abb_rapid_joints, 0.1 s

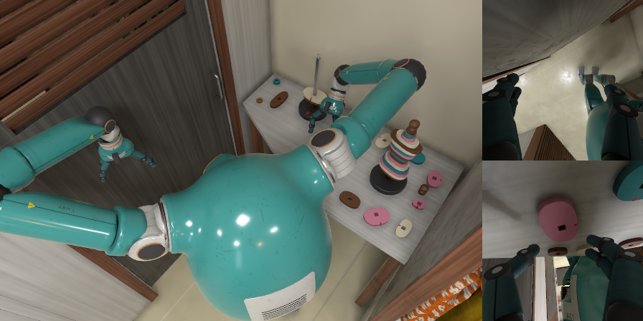R joints 72 89 -99 90 -44 72 -28, 312 -394 53, -34 49 -80, -89 -43 11, 72, tips 0 -45 145, 12 44 146, -12 44 146. L joints 0 134 24 135 -55 70 -43, 278 282 285, 7 7 -100, -8 -99 -8, 126, tips 0 75 145, 12 -74 147, -12 -74 147. Torso joints 485. Base. Camera -387 74 1113, 55 -11 -82, -34 -93 -10
T_ROB_R: MoveAbsJ [71.8,88.5,-98.6,90.2,-43.7,71.5,-28.4], vmax, fine, tool0;
T_ROB_R: g_MoveTo 71.5;
T_ROB_R: Set_thumb [0.0,-44.7,145.4];
T_ROB_R: Set_index [11.5,44.3,146.3];
T_ROB_R: Set_middle [-11.5,43.5,146.1];
T_ROB_L: MoveAbsJ [0.1,134.1,24.0,134.6,-54.9,69.5,-43.4], vmax, fine, tool0;
T_ROB_L: g_MoveTo 126.1;
T_ROB_L: Set_thumb [0.0,75.1,145.4];
T_ROB_L: Set_index [11.5,-74.1,146.5];
T_ROB_L: Set_middle [-11.5,-74.1,146.5];
Set_torso [485.1];
Set_base [0.0,0.0,0.0];

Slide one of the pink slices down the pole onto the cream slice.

T_ROB_R: MoveAbsJ [71.4,88.0,-98.5,89.6,-43.4,71.5,-29.2], vmax, fine, tool0;
T_ROB_R: g_MoveTo 72.1;
T_ROB_R: Set_thumb [0.0,-44.9,145.3];
T_ROB_R: Set_index [11.5,44.1,146.2];
T_ROB_R: Set_middle [-11.5,43.8,146.1];
T_ROB_L: MoveAbsJ [0.0,134.2,24.0,134.6,-54.8,69.5,-43.4], vmax, fine, tool0;
Set_base [-0.1,0.0,0.0];
